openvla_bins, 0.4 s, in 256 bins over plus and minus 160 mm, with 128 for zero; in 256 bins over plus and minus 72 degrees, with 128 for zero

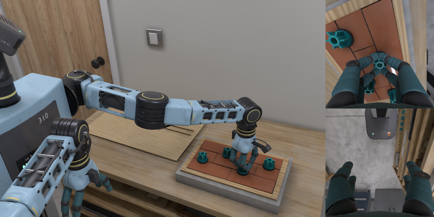R -194 244 825, 7 85 52, 47 -48 74, 112, tips 19 -66 131, 19 66 131, -19 66 131, -19 -66 131. L 278 194 1092, 7 85 52, -74 39 -54, 0, tips 19 4 130, 19 -9 131, -19 -4 129, -19 8 130. Base. Camera 832, -7 -85 -52

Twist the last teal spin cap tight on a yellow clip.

128 128 128 128 128 128 255 128 128 128 128 128 128 128 128 128 128 128 128 128 128 128 134 198 170 0 128 128 128 128 128 128 128 128 128 128 128 128 128 128 128
